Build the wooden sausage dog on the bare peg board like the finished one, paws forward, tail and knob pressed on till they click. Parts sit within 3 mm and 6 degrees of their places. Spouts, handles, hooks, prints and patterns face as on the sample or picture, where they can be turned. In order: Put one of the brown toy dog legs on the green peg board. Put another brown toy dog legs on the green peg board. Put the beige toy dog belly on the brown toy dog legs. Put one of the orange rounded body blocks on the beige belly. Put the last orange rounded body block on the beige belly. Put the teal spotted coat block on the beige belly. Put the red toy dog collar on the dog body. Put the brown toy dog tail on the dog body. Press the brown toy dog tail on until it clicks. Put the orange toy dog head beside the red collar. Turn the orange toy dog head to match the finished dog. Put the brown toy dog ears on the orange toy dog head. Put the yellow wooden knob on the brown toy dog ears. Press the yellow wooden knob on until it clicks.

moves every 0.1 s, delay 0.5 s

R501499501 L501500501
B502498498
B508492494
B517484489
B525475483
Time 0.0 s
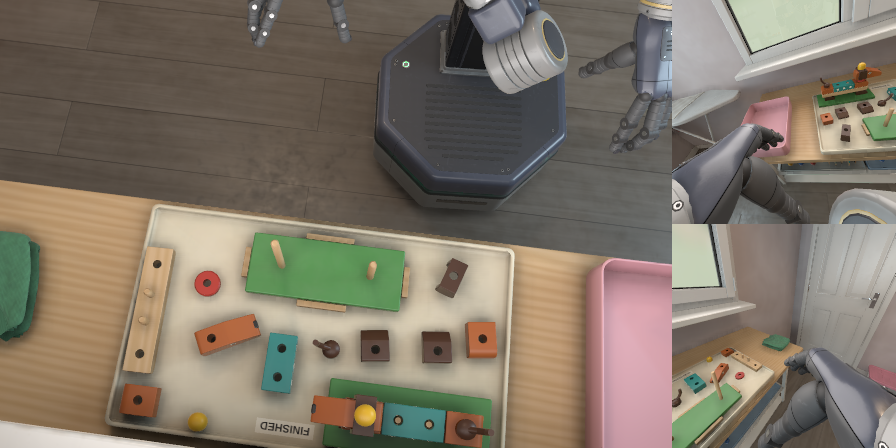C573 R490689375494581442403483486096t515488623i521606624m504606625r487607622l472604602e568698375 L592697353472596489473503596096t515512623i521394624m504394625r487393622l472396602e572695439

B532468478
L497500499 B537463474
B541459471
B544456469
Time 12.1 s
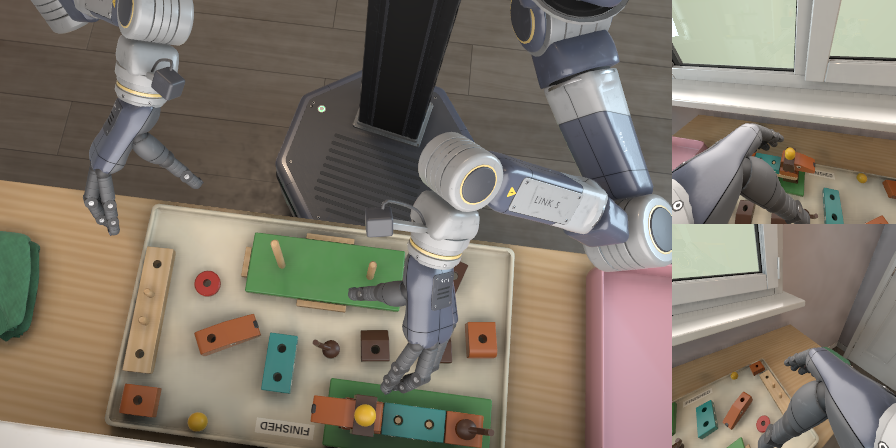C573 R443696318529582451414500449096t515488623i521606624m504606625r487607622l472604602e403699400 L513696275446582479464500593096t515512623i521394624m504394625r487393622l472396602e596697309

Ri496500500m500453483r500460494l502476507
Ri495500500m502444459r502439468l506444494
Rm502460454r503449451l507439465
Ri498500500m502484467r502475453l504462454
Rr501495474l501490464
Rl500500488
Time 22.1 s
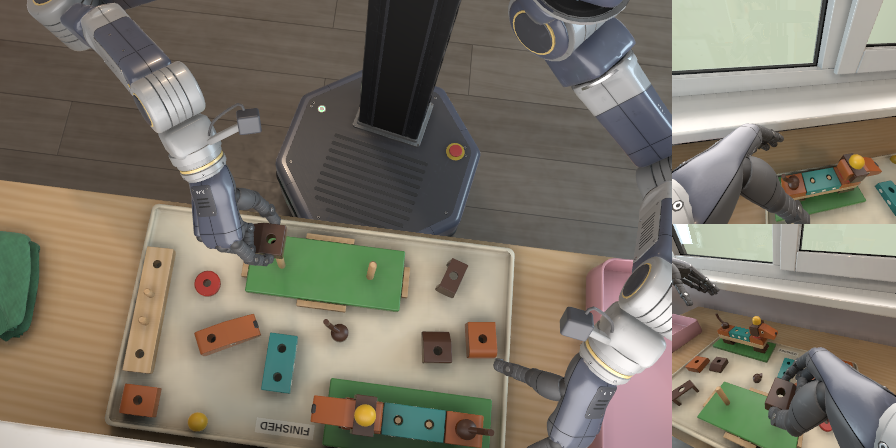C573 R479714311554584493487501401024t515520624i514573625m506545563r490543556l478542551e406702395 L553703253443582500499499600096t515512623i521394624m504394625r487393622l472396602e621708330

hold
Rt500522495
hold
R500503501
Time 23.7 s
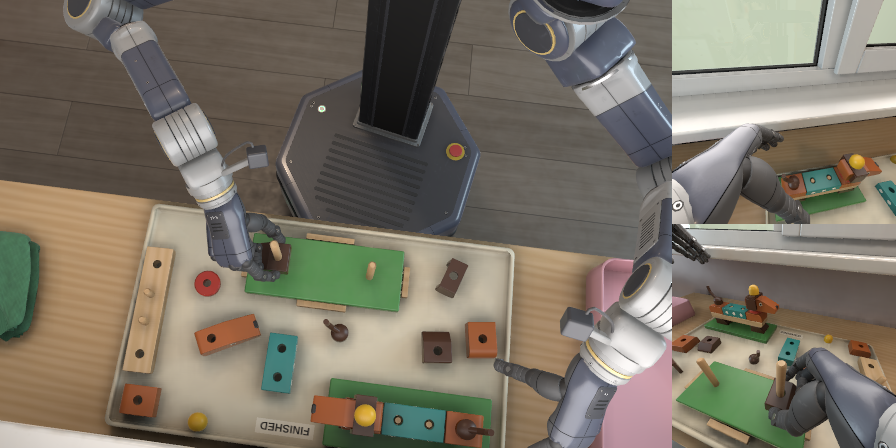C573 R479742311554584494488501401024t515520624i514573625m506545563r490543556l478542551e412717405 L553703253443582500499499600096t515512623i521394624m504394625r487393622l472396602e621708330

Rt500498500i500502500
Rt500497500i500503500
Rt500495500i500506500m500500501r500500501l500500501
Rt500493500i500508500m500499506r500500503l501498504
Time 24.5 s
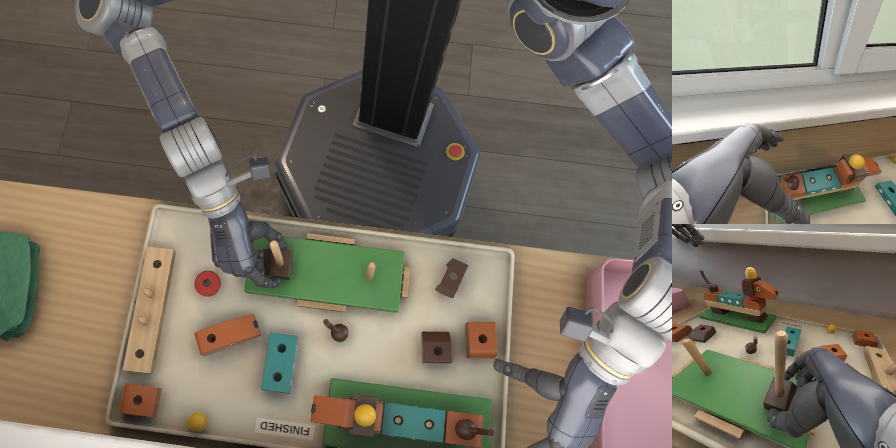C573 R479749311554584494488501401030t515515624i514577626m506545563r490543556l478542551e414720407 L553703253443582500499499600096t515512623i521394624m504394625r487393622l472396602e621708330

Rr500500502l501500502
R500499501m500500501r500500502
Rr500500502
Rm500500501r500500502l500500501
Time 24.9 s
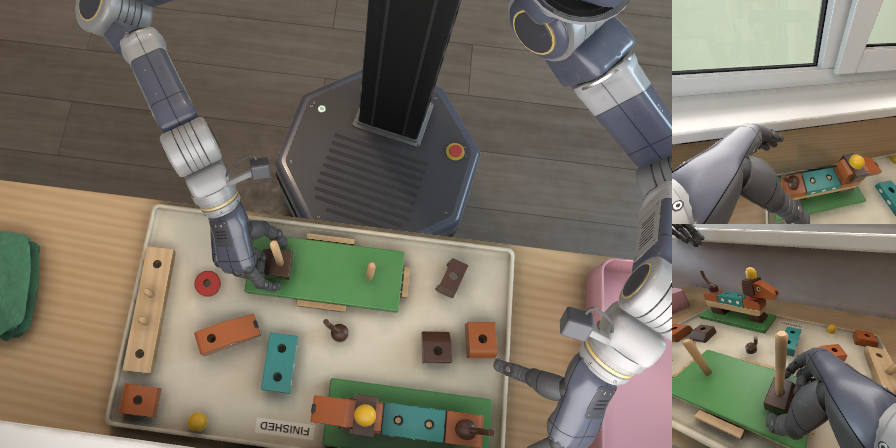C573 R479749311554584494488501401036t515511624i515582626m506543571r490541562l478540555e414720407 L553703253443582500499499600096t515512623i521394624m504394625r487393622l472396602e621708330

R496492501l500500501
R490482502r500499501
R488469502
R490459502l501499501e486478494
R495452502e485474488
R502450500499501500500e487474483
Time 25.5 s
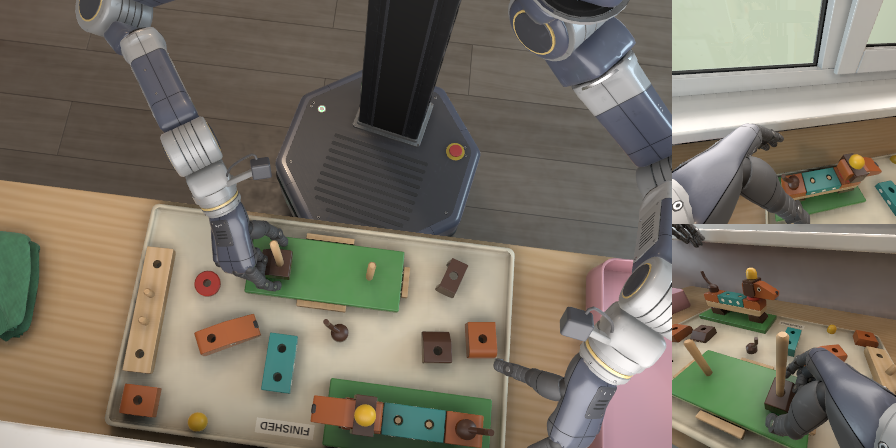C573 R479749311554584494488501401037t515511624i515582626m506543574r490541565l478540558e413719407 L553703253443582500499499600096t515512623i521394624m504394625r487393622l472396602e621708330

R514454495499503500500
R527461491500505500500
R538473487500508500500
R544484484500510499500e515484444
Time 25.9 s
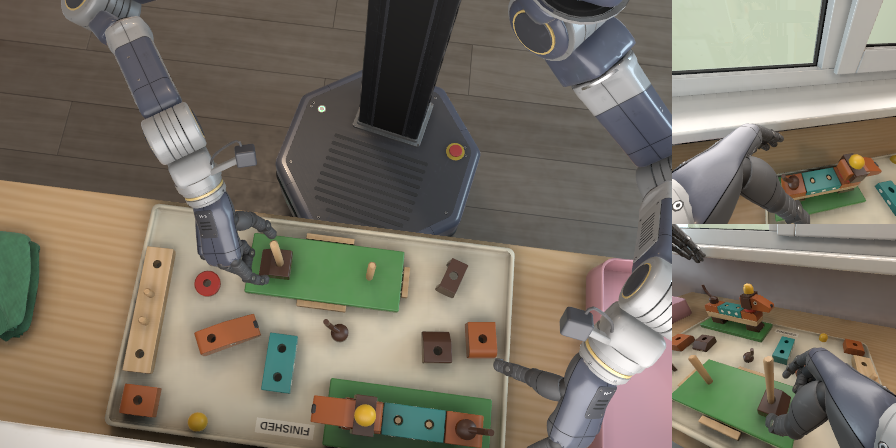C573 R474734312554584494487501401037t515511624i515582626m506543574r490540566l478540559e408710405 L553703253443582500499499600096t515512623i521394624m504394625r487393622l472396602e621708330

R547492483500513499500e524486441
R548495483499516499500e533488440
R547496484499517499500e542489442
R545498485499518499500e548490447
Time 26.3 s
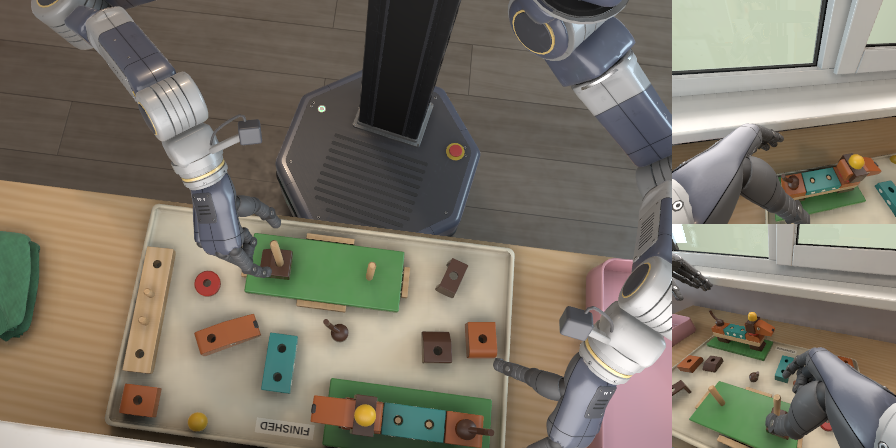C573 R482715308553584490482500402037t515511624i515582626m506543574r490540566l479539559e407701388 L553703253443582500499499600096t515512623i521394624m504394625r487393622l472396602e621708330

R541499486499518500500e552490454
R538500487499518500500e553493462
R536503488499518499500e555493469
R534506490500518499500e553496476
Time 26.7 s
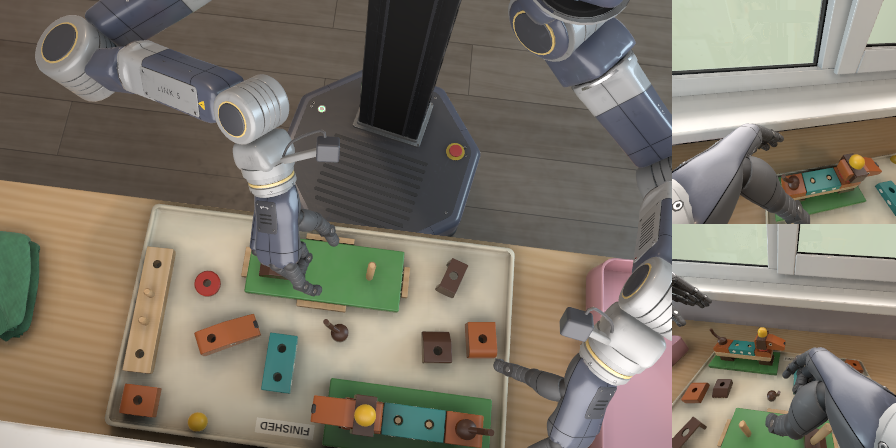C573 R502712300551584479462500408037t515511624i515582626m506543574r490540566l479539559e421695362 L553703253443582500499499600096t515512623i521394624m504394625r487393622l472396602e621708330

R530510492499518499500e552499483
R527514493499518499500e550503489
R524517493499518500500e547503493
R520520494499518500500
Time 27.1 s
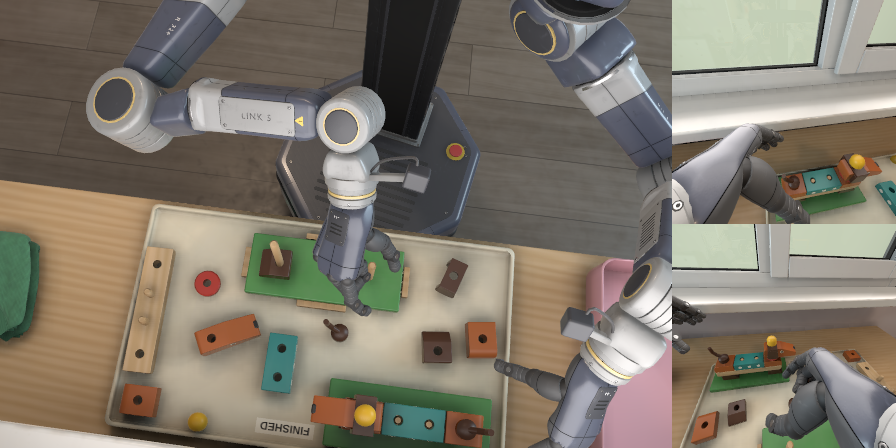C573 R520712293543583466438500421037t515511624i515582626m506543574r490540566l479539559e444691344 L553703253443582500499499600096t515512623i521394624m504394625r487393622l472396602e621708330

R516522496499518499500
R513524497500518499500
R510524498500518500500
R508525499499518500500
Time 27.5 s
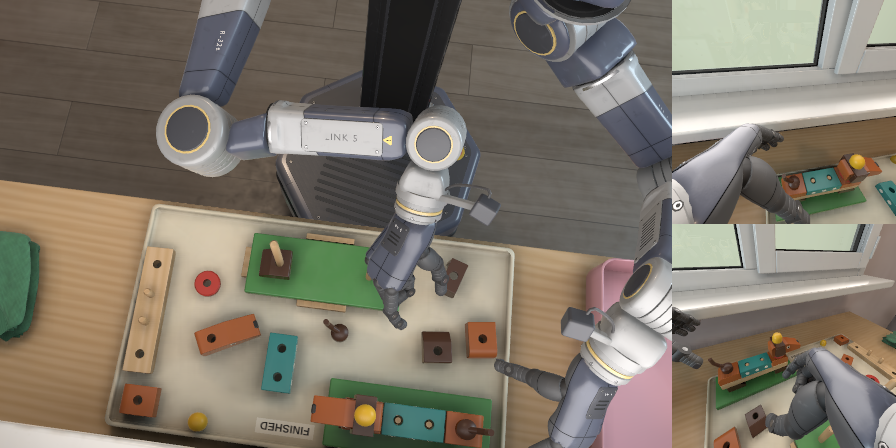C573 R533717288533583454419500442037t515511624i515582626m506543574r490540566l479539559e466691338 L553703253443582500499499600096t515512623i521394624m504394625r487393622l472396602e621708330

R506524499499517500500
R505523500499517500500
R503521501499515500500e527502510
R501519502500511500500e521501508
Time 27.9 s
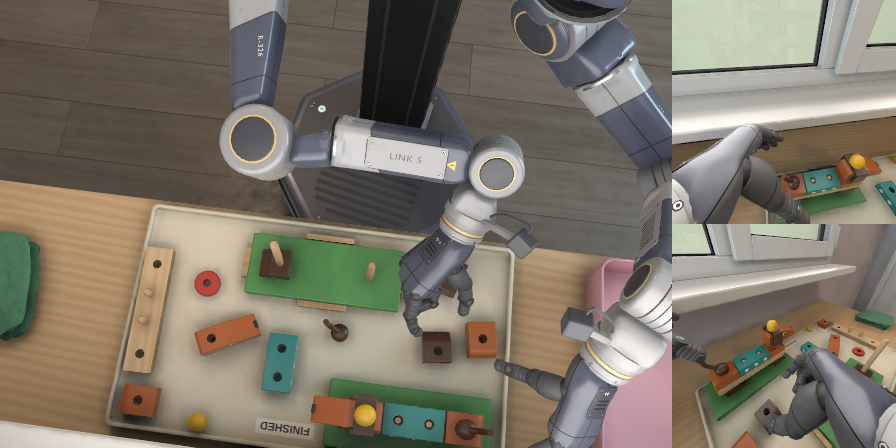C573 R539728285519582447406500466037t515511624i515582626m506543574r490540566l479539559e483695340 L553703253443582500499499600096t515512623i521394624m504394625r487393622l472396602e621708330

R499512501500507499500
R499504501
hold
hold
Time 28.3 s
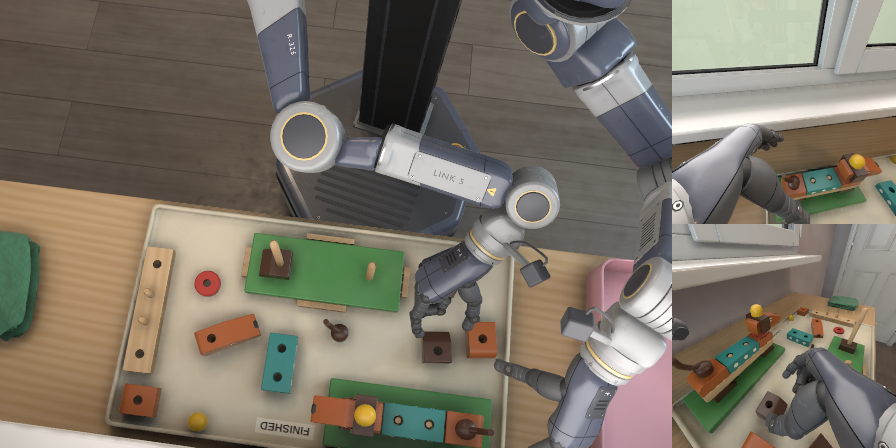C573 R541739284504582443400499492037t515511624i515582626m506543574r490540566l479539559e497698344 L553703253443582500499499600096t515512623i521394624m504394625r487393622l472396602e621708330

hold
hold
hold
R499499501
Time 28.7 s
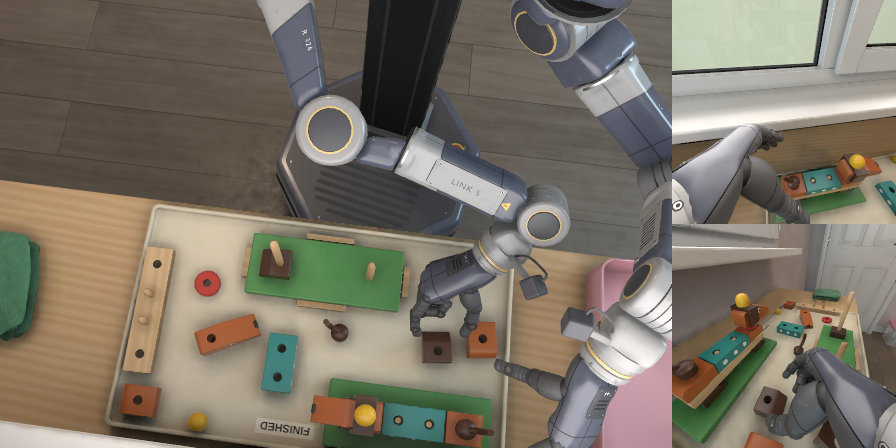C573 R541743284499582442400500501037t515511624i515582626m506543574r490540566l479539559e500698345 L553703253443582500499499600096t515512623i521394624m504394625r487393622l472396602e621708330

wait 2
R499507497
R499514493
R499516491
R499515491
R499512493
R499508495t500504500i500497500
R500504497t500505500i500496500
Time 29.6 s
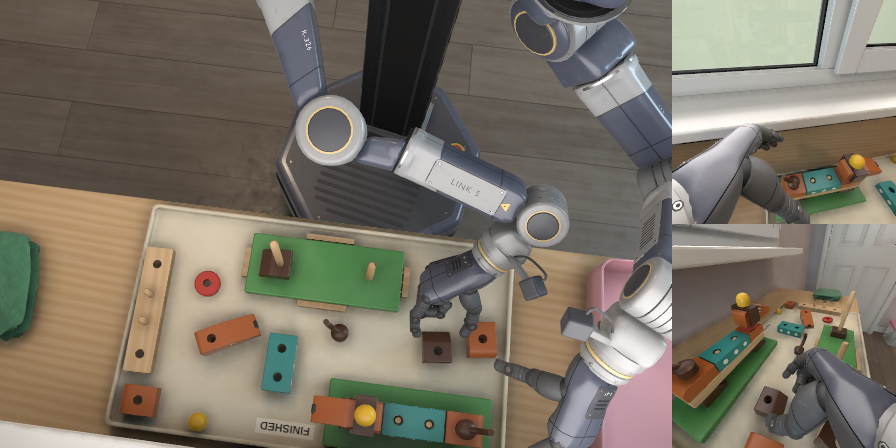C573 R541745283499582442400500501037t515511624i515582626m506543574r490540566l479539559e501699346 L553703253443582500499499600096t515512623i521394624m504394625r487393622l472396602e621708330

R500502499i500495500
Rt500504500i500495500
Rt500504500i500494500
Rt500504500i500494500
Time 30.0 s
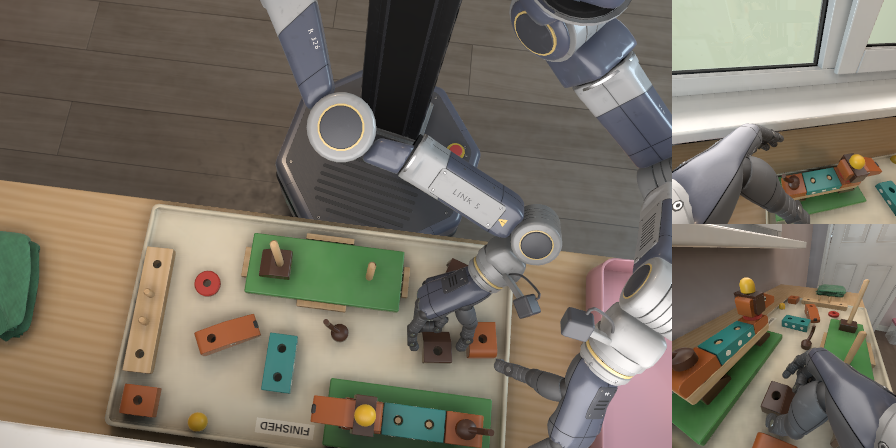C573 R541752279499582442400500501036t515511624i515582626m506543574r490540566l479539559e504700348 L553703253443582500499499600096t515512623i521394624m504394625r487393622l472396602e621708330

Rt500504500i500494500
Rt500504499i500494499
R499497501t501513498i501487497m500500497r500500497l500500498
R498488502500498500500t501521495i502480494
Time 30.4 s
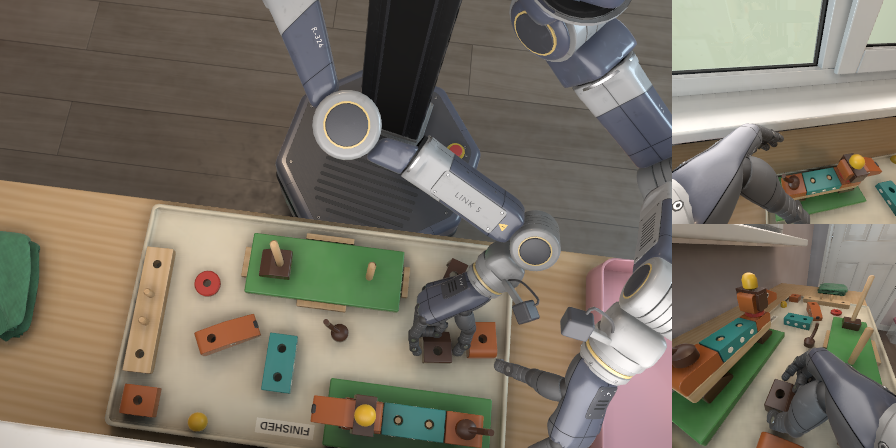C573 R541753278499582442400500501028t515517624i515576626m506543574r490540566l479539559e505700348 L553703253443582500499499600096t515512623i521394624m504394625r487393622l472396602e621708330

R497479503500495500500t501522495i502480494m500500497r500500497l501500497
R495476504500490500500t502524494i503479494m500500497r500500497
R493477505500486500500t502523495m500500497r500500497l501501498e465498487
R492479506500484500500m500500497r500500497l500500498e462496488
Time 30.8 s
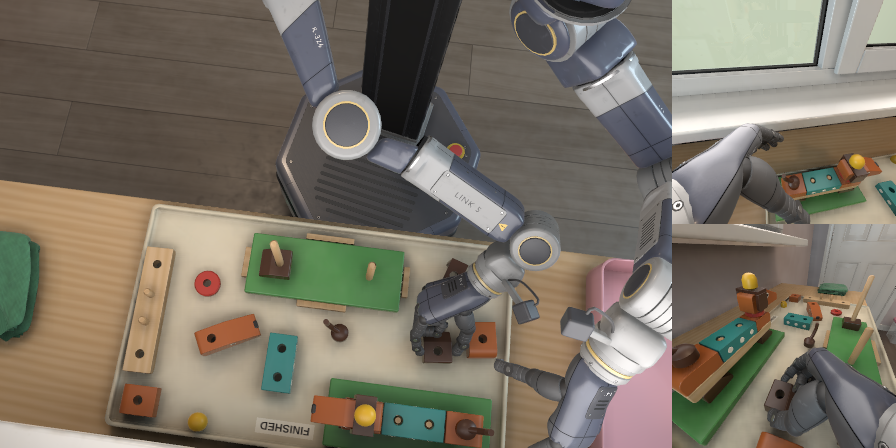C573 R541753278499582442400500501025t515518624i515572626m506543574r490540566l479539559e505700348 L553703253443582500499499600096t515512623i521394624m504394625r487393622l472396602e621708330

R492480507500483500500m500500497r500500497l500500498
R491481508500482500500
R490482509500482500500m500500497r500501497l500501498
R490483510500482500500
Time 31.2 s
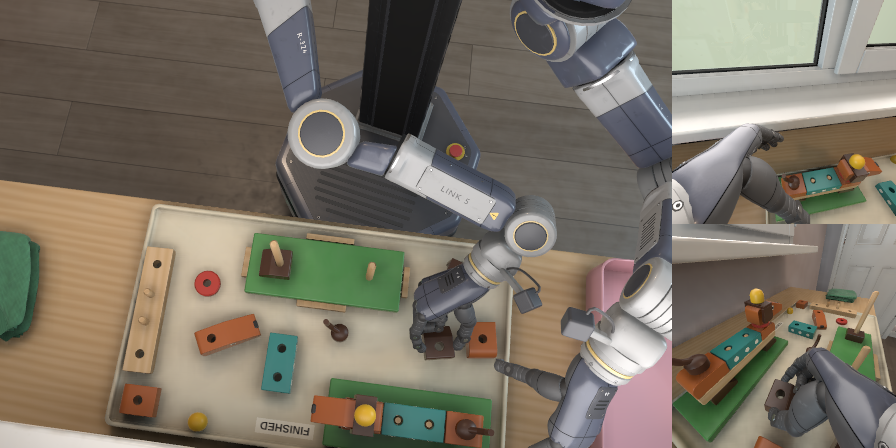C573 R540743279508582443401500487024t515519624i515572625m506543569r490540562l479540556e493699343 L553703253443582500499499600096t515512623i521394624m504394625r487393622l472396602e621708330

R489484510500482500500m500500497l500501498
R488485511500482500500e463495501
R487487512500483500500m500501498r500501499l500501499e462494503
R486488513500483500500
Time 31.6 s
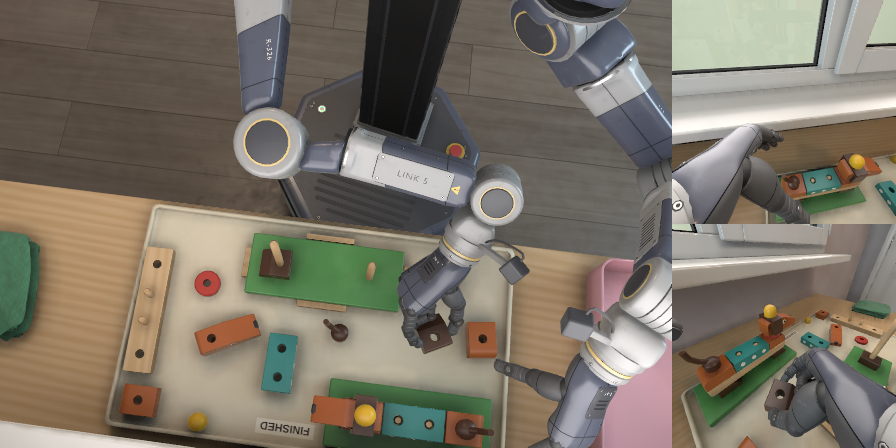C573 R536735282523582447408500461024t515519624i516572625m506543566r490540559l479540553e476699340 L553703253443582500499499600096t515512623i521394624m504394625r487393622l472396602e621708330

R485490513500482500500
R484492514500482500500m500501500r500501499
R484493514500482500500e461499516
R485494514500482500500e462498518
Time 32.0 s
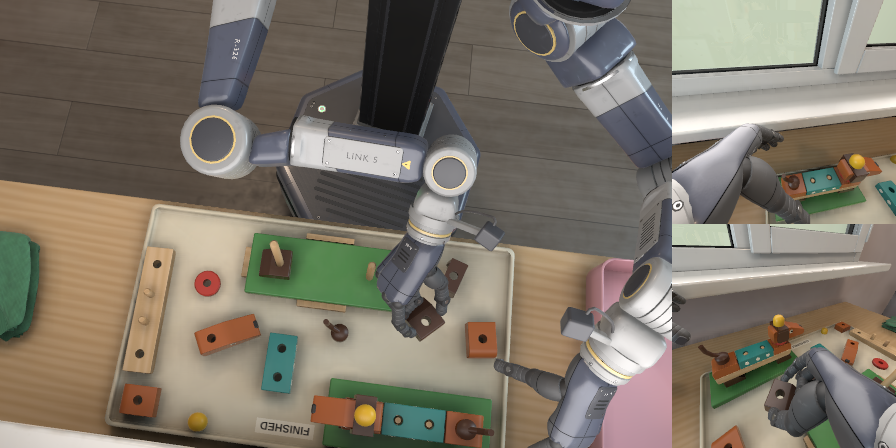C573 R532729287536582455422500437024t515519624i516572625m506544563r490541557l478541551e459697341 L553703253443582500499499600096t515512623i521394624m504394625r487393622l472396602e621708330

R484496515500483500500e463497520
R484497515500483500500
R484498514500482500500
R485500514500482500500
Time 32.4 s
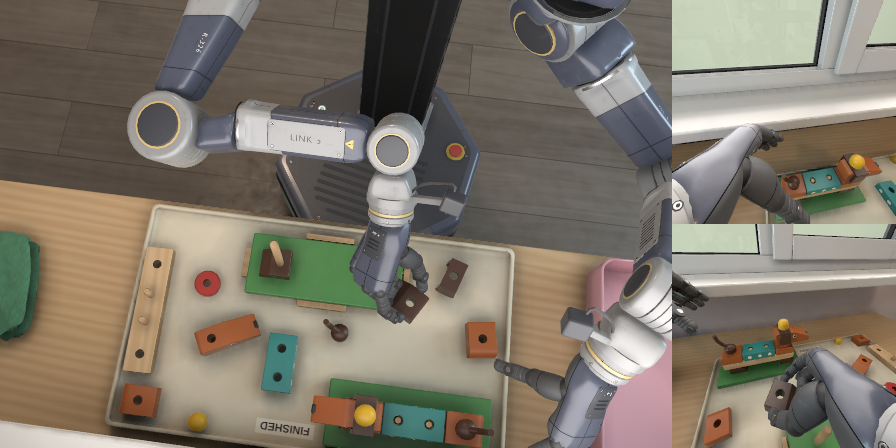C573 R526725293547582467442500419025t515519624i516572625m506545563r490542556l478542551e442697347 L553703253443582500499499600096t515512623i521394624m504394625r487393622l472396602e621708330

R485501514500484500500
R486502513500487500500
R488503512500490500500e482495519
R493502508500494500500
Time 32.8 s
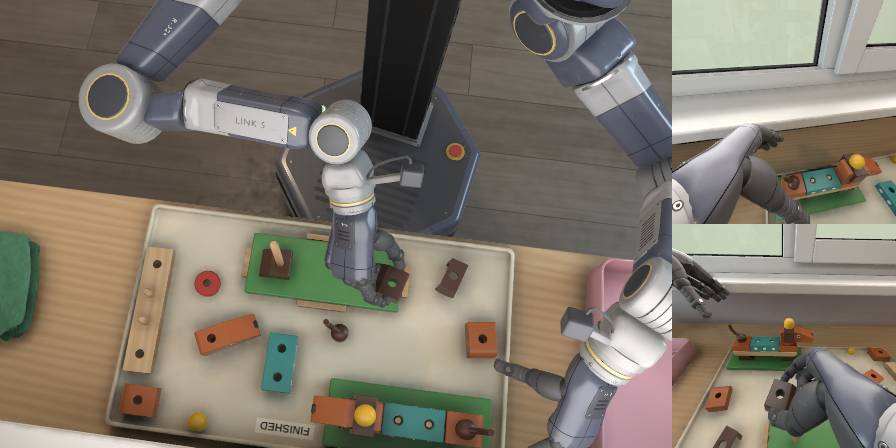C573 R519724300554582480466500406025t515519624i516572625m506545563r490542556l478542551e427696357 L553703253443582500499499600096t515512623i521394624m504394625r487393622l472396602e621708330

hold
hold
hold
hold
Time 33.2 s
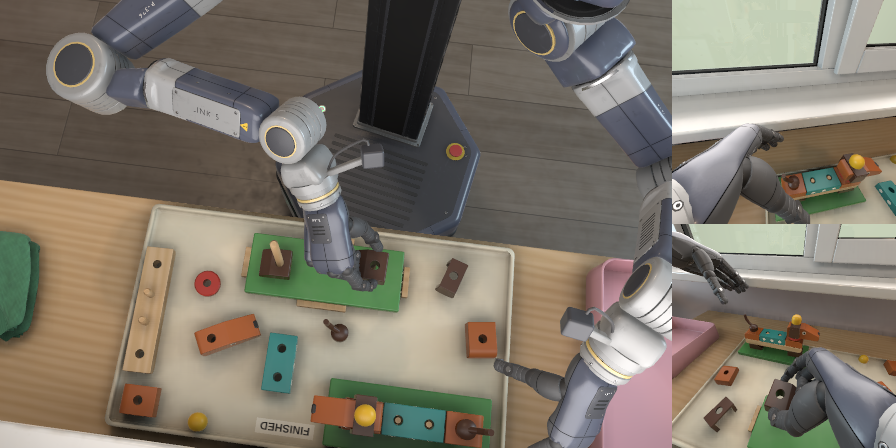C573 R514725306557582491486499401025t515519624i516572625m506545563r490542556l478542551e417695367 L553703253443582500499499600096t515512623i521394624m504394625r487393622l472396602e621708330

hold
R501501501501501498500
R503503501
R502504501501500498500
R501504501
R500505501
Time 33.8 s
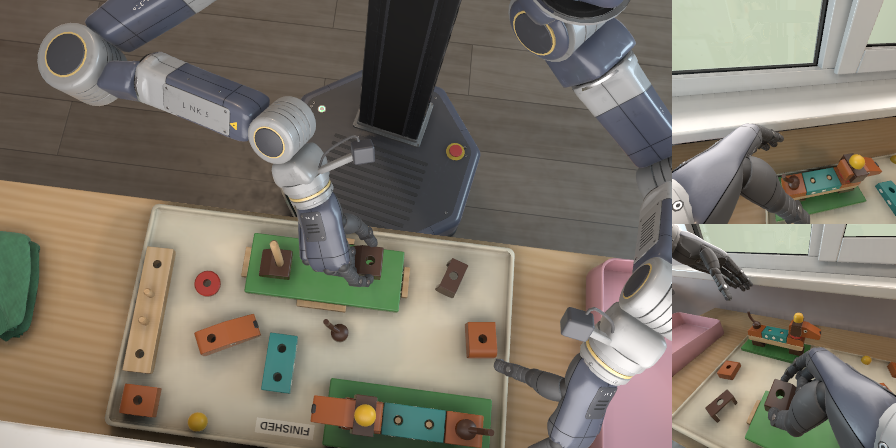C573 R513725306557582492487499401025t515519624i516572625m506545563r490542556l478542551e416695368 L553703253443582500499499600096t515512623i521394624m504394625r487393622l472396602e621708330

R500505501
R499505501
R499504501
hold
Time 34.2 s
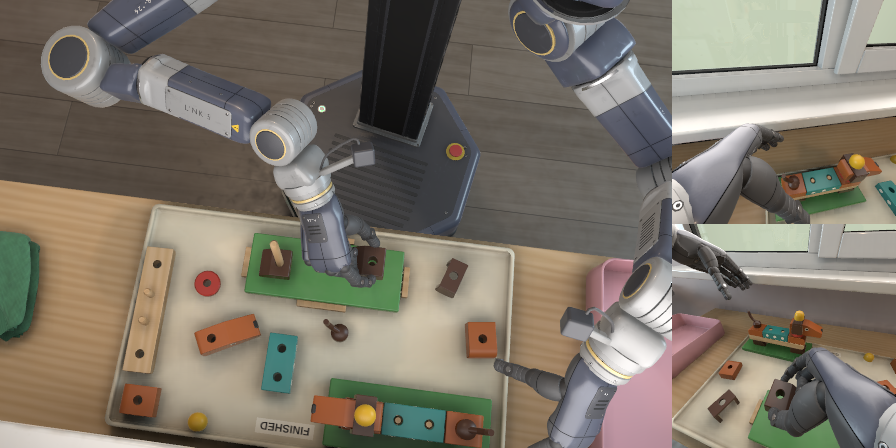C573 R514727306559581493487501401025t515519624i516572625m506545563r490542556l478542551e416697368 L553703253443582500499499600096t515512623i521394624m504394625r487393622l472396602e621708330

hold
R500508501
R500518501t503523495r499501500
R499525501499500501500e502513506
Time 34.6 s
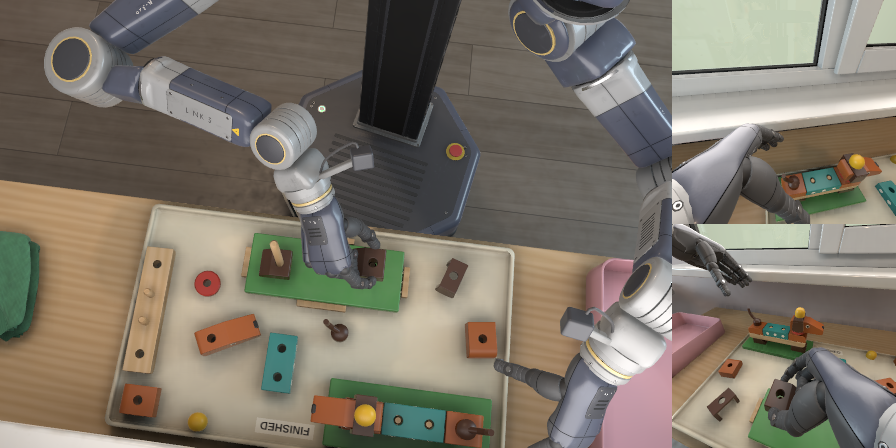C573 R514729306559581493487501401025t515519624i516572625m506545563r490542556l478542551e416699369 L553703253443582500499499600096t515512623i521394624m504394625r487393622l472396602e621708330

R499528501e501514508
R499526501e502515508
R499521501e502513507
R499515501e502509505
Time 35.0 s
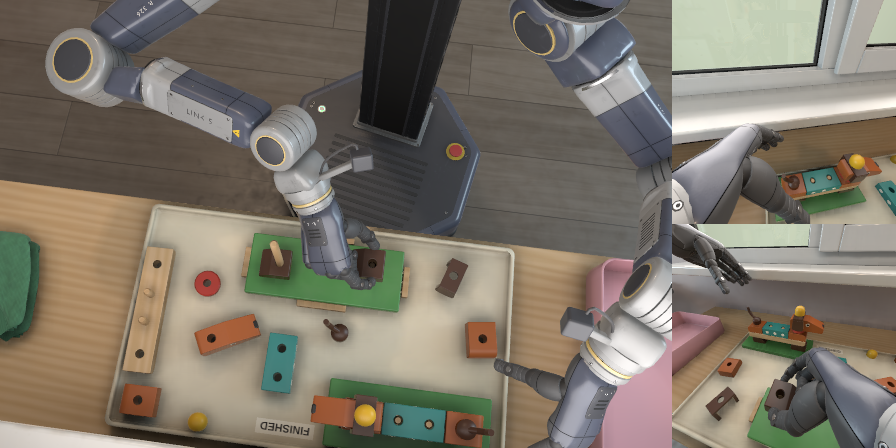C573 R514732306559581493487501401025t515519624i516572625m506545563r490542556l478542551e417702370 L553703253443582500499499600096t515512623i521394624m504394625r487393622l472396602e621708330

R500511501t501518496i501484496e501505503
R500506501t500506499i500495499
R499502501t500499500i500501500
R499501501t500498500i501502500
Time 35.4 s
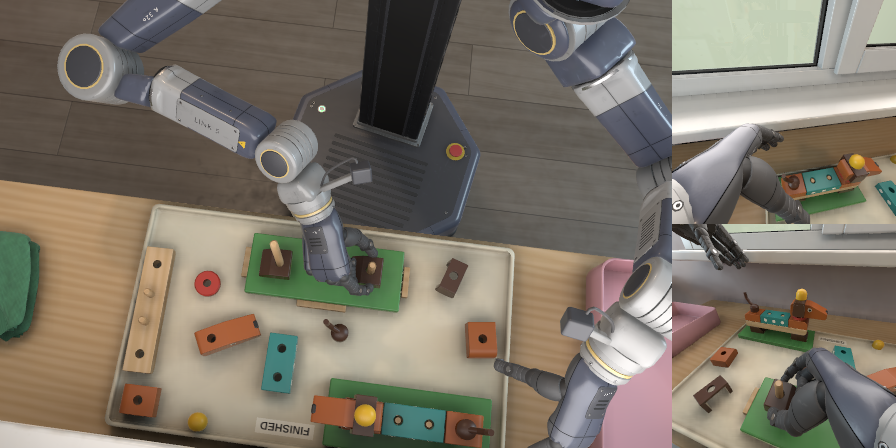C573 R514743306558581493487501401025t516519624i516572625m506545563r490543556l478542551e418708373 L553703253443582500499499600096t515512623i521394624m504394625r487393622l472396602e621708330

Rt500497500i501503500
Rt500496500i501504500
Rt499494500i499507500m500499505r500499502l501498502
Rt499496500i499506500m500499506r500498506l501497503
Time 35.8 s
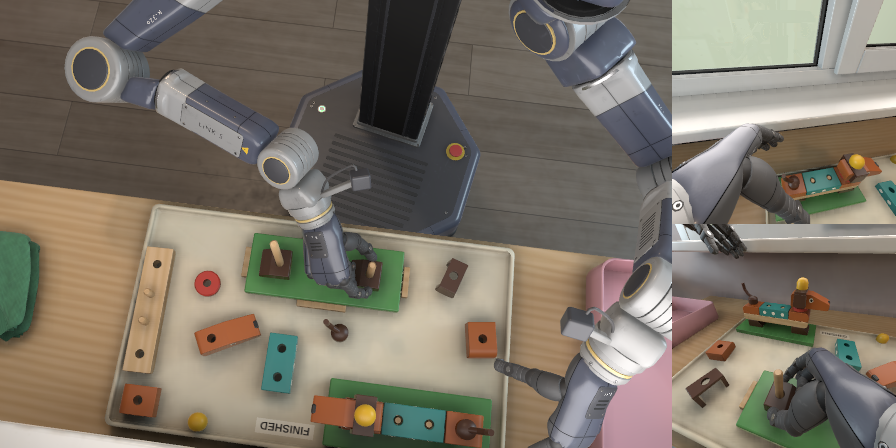C573 R514748306558581493487500401026t516518624i515573625m506545563r490543556l478542551e418709374 L553703253443582500499499600096t515512623i521394624m504394625r487393622l472396602e621708330

Rm500500506r500499504l501498505
Rm500500506r500499503 Lt500499500i500501500m500502500r500502500l500501501
R498491502i500501500m500499505r500500502l500500503 L492499504t500490501i500510501m500510500r500510500l500507504
R494479502m500499504r500500502 L481499508500501499500t500489501i500513501m500512500r500512500l500508504
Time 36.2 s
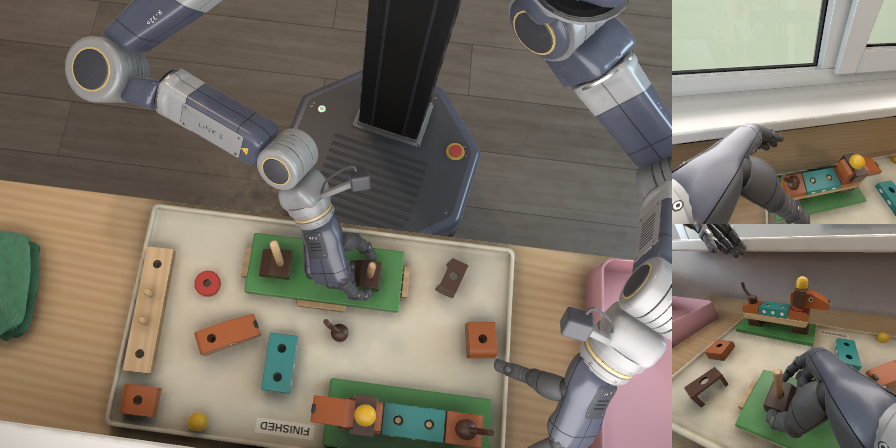C573 R514748306558581493487500401032t516514624i516577625m506545563r490543556l478542551e418709374 L553703253443582500499499600096t515512623i521394624m504394625r487393622l472396602e621708330

R492466502r500500502l500500502e490478496 L468500513500501498500t500485501i500514501m500512500r500512500l501508504
R493456502r500500502e490471492 L458500516499501497500t500487500i500512500m500512500r500512500l501509504
R493450503r500500502l501500502e491467492 L452501518499501497500t500488500i500511500m500512500r500512500l500508503
R493449504r500500502e490467495 L451502519500501497500t500488500i500511500m500512500r500512500l500510502
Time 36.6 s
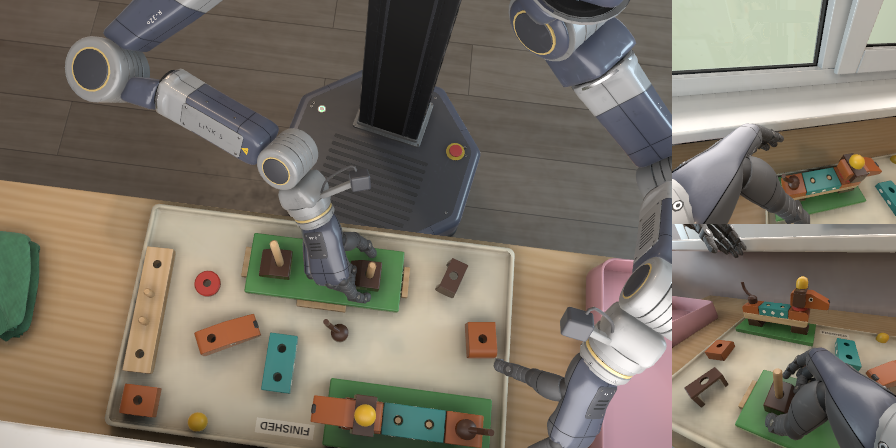C573 R514748306558581493487501401037t516511624i515582625m506544571r490541561l479539556e418709374 L553703253443582500499499600096t515511623i521396625m504395625r487395622l472396603e621708330

R483455507e485471508 L451502519500501497500t500488500i500512500m500512500r500512500l500513501
R469464511r500499501e478478526 L451503519500501498500t500490500i500512500m500512500r500512500l500511500
R458475514e474484542 L451504520500502498500t500491500i500512500m500512500r500512500l500510499
R452485517e476491552 L451505520500502497500t500491500i500506500m500505500r500505500l500510500
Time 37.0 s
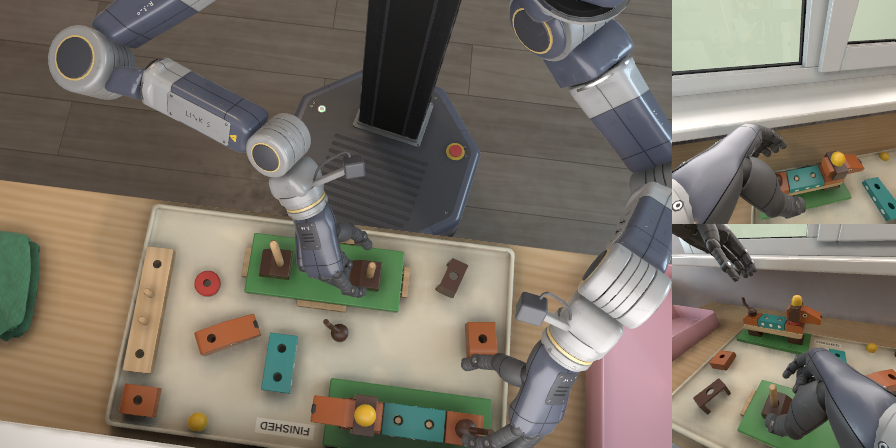C573 R511732307558581493487500401037t515511624i515582625m506543574r490541564l478539558e414697372 L538704258445584500501500600066t515494624i521413626m504411625r488411622l473408608e615707324

R451491517e481498556 L451506519500501497500t500497500i500504500m500505500r500505500l500504500
R450494517e487503558 L452506518499501497500t500497500m500503500l500504500
R451497517e493507556 L452507518499501497500t500497499i500504499m500502499
R451499517e498509553 L452508518500501497500t500499500i500501500m500501500l500501500
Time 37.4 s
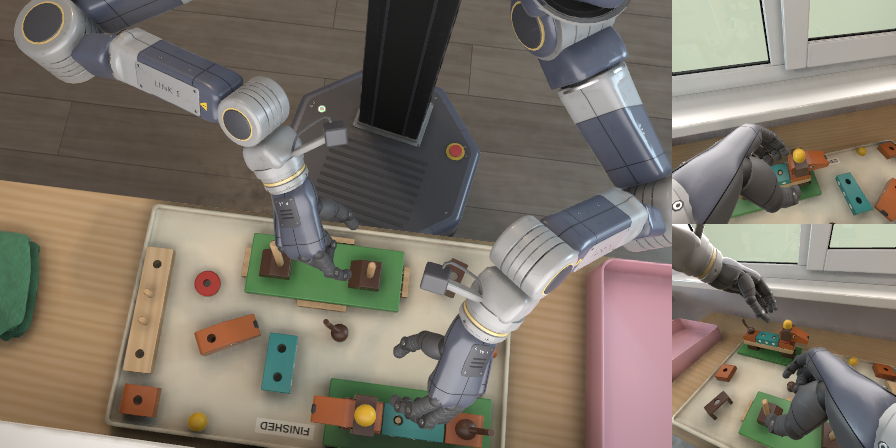C573 R501714310558581493487500401037t515511624i515582625m506543574r490540566l479539559e406686381 L517705266449586501502500600038t515481624i521428626m504426625r488426622l472422610e604704315

R450500517e503511548 L453509518500502497500t500496499i500502499m500501499l500501500
R450501517e506513545 L453511518t501490498i500504499m500503500
R451505516e509515537 L454513518499501498500t500499500i500499500m500501500
R452510516e511516532 L455515518499501497500
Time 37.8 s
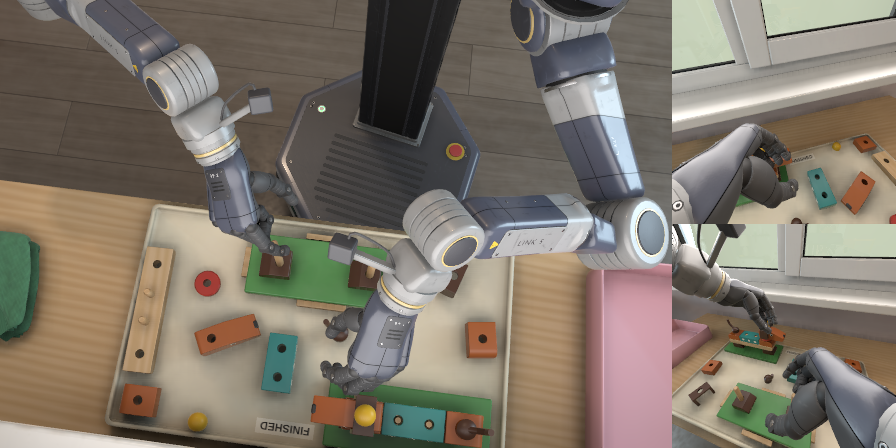C573 R479710317558581492487500401037t515511624i515582625m506543574r490540566l479539559e400687407 L495708275453588502504500600027t515475625i521433626m504433625r488432622l472430609e588700307

R454515516e512517527 L456518517500501497500
R455519515e512517522 L456520517500501498500m500499500
R458523514e512518517 L458522517499502498500t500501500
R461527513e511516513 L459524516499502497500
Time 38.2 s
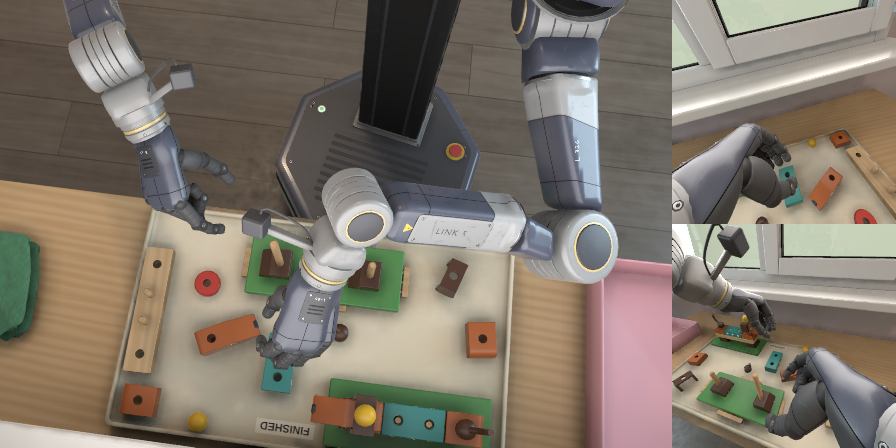C573 R457710325558581492487500401037t515511624i515582625m506543574r490540566l479539559e402693427 L474713282457590503506500600017t516468623i521437625m504435625r488433622l472431609e569697305

R469525511e508512507 L461525515500501497500
R477521508e506509505 L463525515500501498500
R488512505e504507502 L470523512
R496504502e501502501 L478519509499500499500
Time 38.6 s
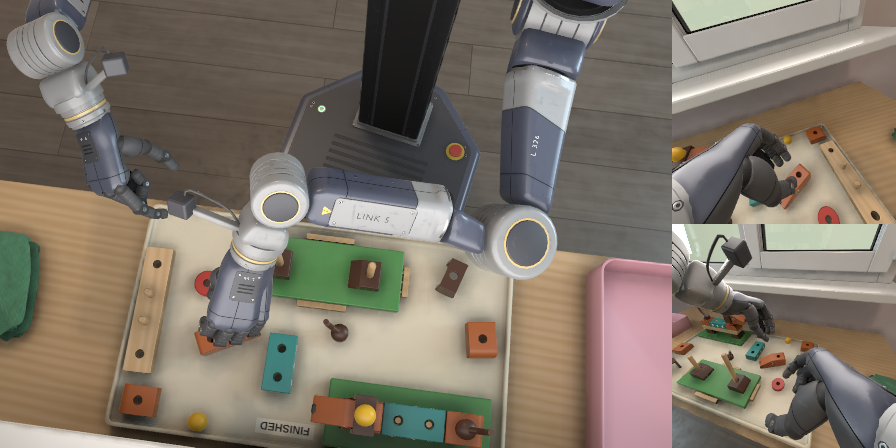C573 R436718331559581492487500401037t515511624i515582625m506543574r490540566l479539559e408701437 L454722290461592503508500600022t515472624i521434625m504434625r488433622l472431609e550696308

Re499499500 L488512506
R502499500
R502499501499500500500
hold
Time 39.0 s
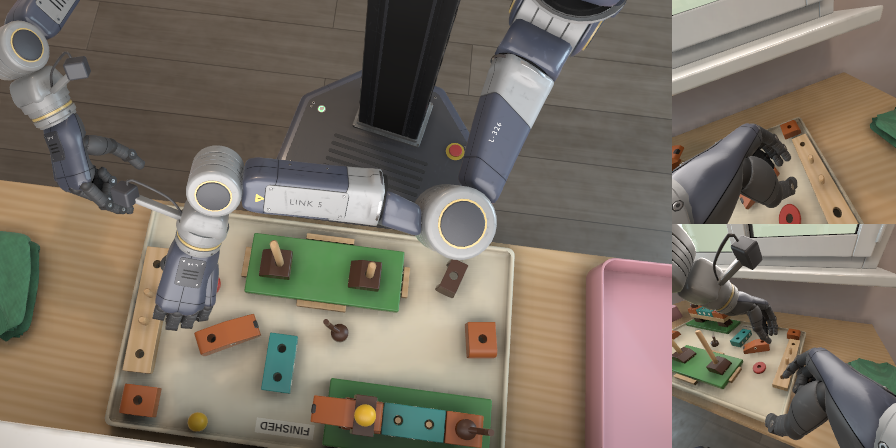C573 R423728336559581492487500401037t515511624i515582625m506543574r490540566l479539559e411705440 L437733297465594504511500599023t515472624i521434625m504434625r488433622l472431609e534696316

R501499500500500500500 L501499500
hold
hold
hold
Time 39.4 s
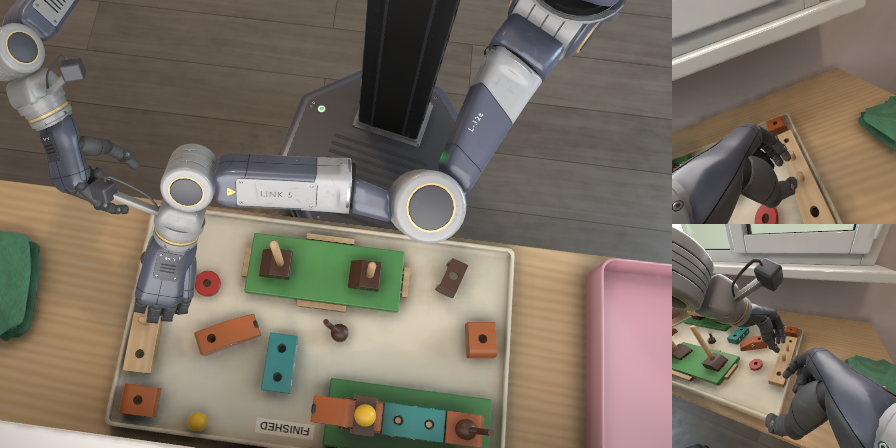C573 R423729336558581492487500401037t515511624i515582625m506543574r490540566l479539559e412705440 L432738299466594503510500599023t515472624i521434625m504434625r488433622l472431609e531697318

R502499501
R503499501 L502498500
hold
L502499500
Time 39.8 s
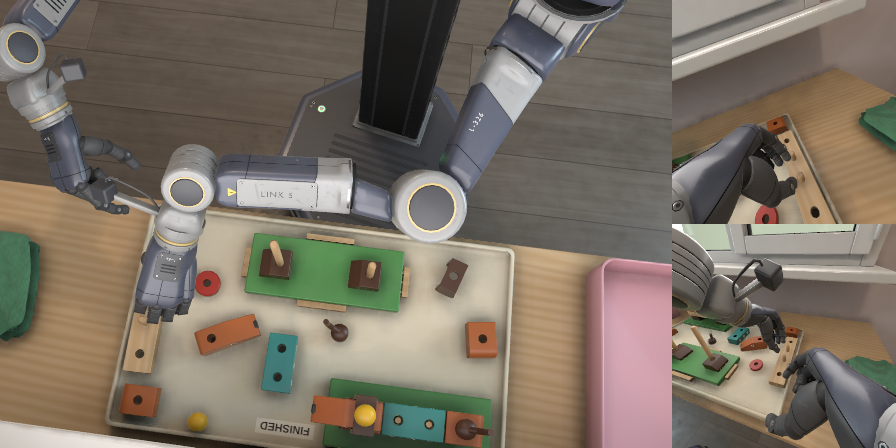C573 R423729336558581492487500401037t515511624i515582625m506543574r490540566l479539559e411705440 L432738298466594503510500599023t515472624i521434625m504434625r488433622l472431609e531697318

R501499500
hold
L501502501
L498508502500501500500
L496515502
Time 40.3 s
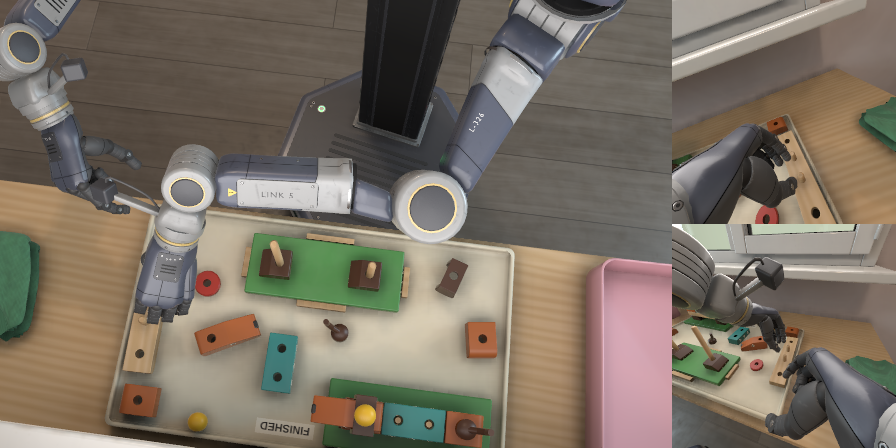C573 R423729336558581492487500401037t515511624i515582625m506543574r490540566l479539559e412705440 L432738298466594503510500599023t515472624i521434625m504434625r488433622l472431609e531697318

L495518501
L495517502
L497513502
L498508501500500501500t500496500i500504500m500504500r500505500l500505500
L500505501
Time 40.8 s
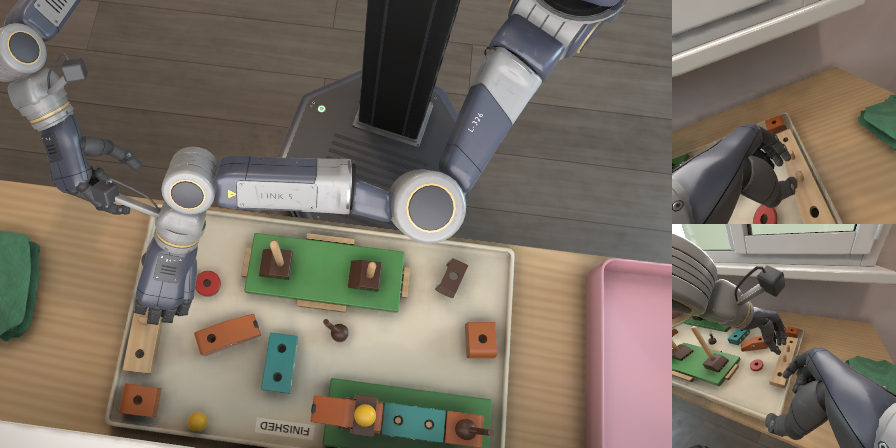C573 R423729336558581492487500401037t515511624i515582625m506543574r490540566l479539559e411705440 L431741298466594504511500599023t515472624i521434625m504434625r488433622l472431609e530698319

L500502501i500505500m500504500r500505500l500505500
Lt500497500i500505500m500504500r500505500l500505500
Lt500497500i500505500m500504500r500505500l500505500
Lt500497500i500505500m500504500r500505500l500505500
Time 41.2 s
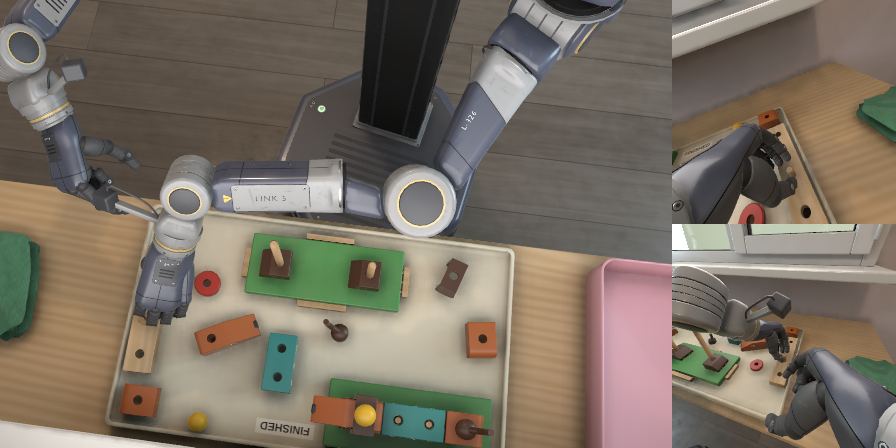C573 R423729336558581492487500401037t515511624i515582625m506543574r490540566l479539559e411705440 L429748299466594504511500599022t515472624i521435625m504434625r488434622l472432609e529701321

Lt500497500i500505500m500505500r500505500l501506500
Lt500501500r500505500l501506500
L503499500i500500499m500505500r500505500l500505500
L508499500i500499499m500505500l500503500
